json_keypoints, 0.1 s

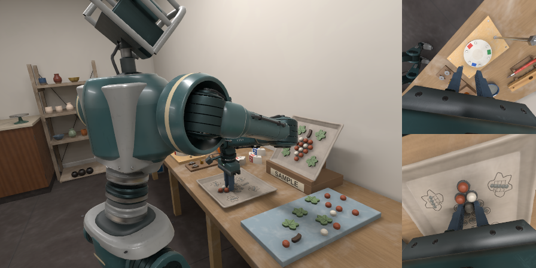R 426 -11 19, -1 1 -100, 41 91 0, 24. L 591 460 222, 1 -1 -100, 99 17 1, 30. Base. Camera -327 -569 528, 70 66 -27, 66 -75 -8
{"right": {"points": [426.8, -12.3, 138.8, 417.1, -31.4, 18.7, 435.0, 8.7, 18.9]}, "left": {"points": [589.8, 460.6, 342.1, 615.2, 464.2, 222.2, 566.0, 455.6, 221.9]}, "base": [0.0, 0.0, 0.000]}

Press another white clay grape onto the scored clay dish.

{"right": {"points": [426.4, -12.7, 139.2, 414.7, -36.2, 19.1, 436.6, 13.1, 19.4]}, "left": {"points": [589.8, 460.6, 342.1, 615.2, 464.2, 222.3, 566.0, 455.6, 222.0]}, "base": [0.1, 0.1, 0.000]}
